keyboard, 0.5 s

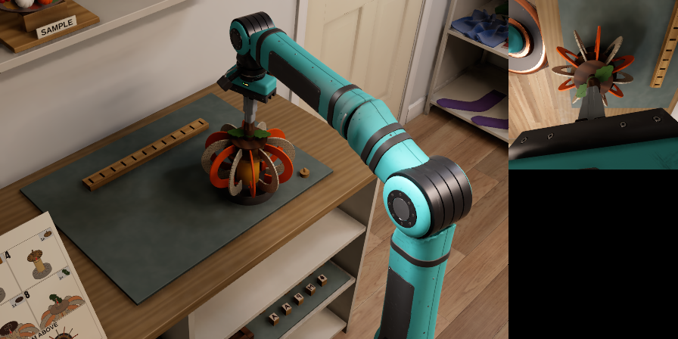R 19 941 1281, 0 100 0, -84 0 53, 0. Base. Camera 1176, 2 65 76, 100 -3 0

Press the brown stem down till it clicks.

> a1 f6
